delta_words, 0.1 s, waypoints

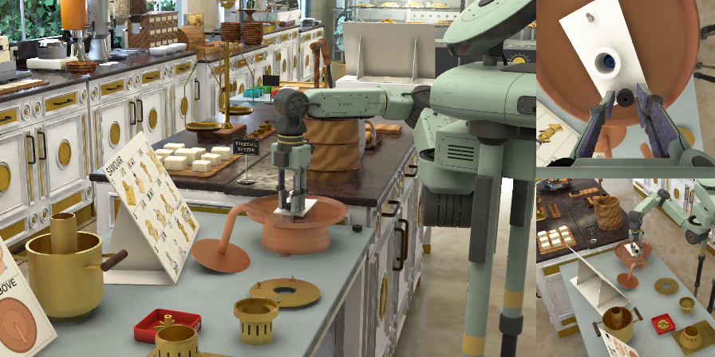R 57 545 1882, 0 100 0, 77 0 -64, 35. Base. Camera 668, 0 25 97, 100 0 0

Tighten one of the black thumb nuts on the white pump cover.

R left 1 ccw 54 B500501500
